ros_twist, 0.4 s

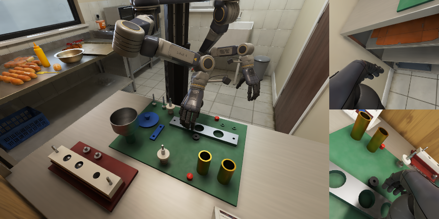R 472 -118 875, 1 0 -100, 73 -68 1, 64, tips 15 7 125, 21 87 126, 4 87 125, -12 87 122, -27 89 109. L 302 270 832, -9 0 -100, -100 0 9, 96, tips 15 12 123, 21 -106 124, 4 -106 125, -13 -107 122, -28 -104 102. Base. Camera 898 -341 1321, -76 17 -63, 26 96 -6

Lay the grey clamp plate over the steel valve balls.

right_twist: {linear: {x: -0.002, y: -0.002, z: -0.048}, angular: {x: 0.00, y: 0.00, z: 0.00}}
right_gripper: {position: 0.065}
right_thumb: {thumb_x: 0.000, thumb_y: 0.000, thumb_z: 0.000}
right_index: {index_x: 0.000, index_y: 0.000, index_z: 0.000}
right_middle: {middle_x: 0.000, middle_y: 0.000, middle_z: 0.000}
right_ring: {ring_x: 0.000, ring_y: 0.000, ring_z: 0.000}
right_little: {little_x: 0.000, little_y: 0.000, little_z: 0.000}
left_twist: {linear: {x: 0.000, y: 0.000, z: 0.000}, angular: {x: 0.00, y: 0.00, z: 0.00}}
left_gripper: {position: 0.096}
left_thumb: {thumb_x: 0.000, thumb_y: 0.000, thumb_z: 0.000}
left_index: {index_x: 0.000, index_y: 0.000, index_z: 0.000}
left_middle: {middle_x: 0.000, middle_y: 0.000, middle_z: 0.000}
left_ring: {ring_x: 0.000, ring_y: 0.000, ring_z: 0.000}
left_little: {little_x: 0.000, little_y: 0.000, little_z: 0.000}
cmd_vel: {linear: {x: 0.000, y: 0.000}, angular: {z: 0.000}}
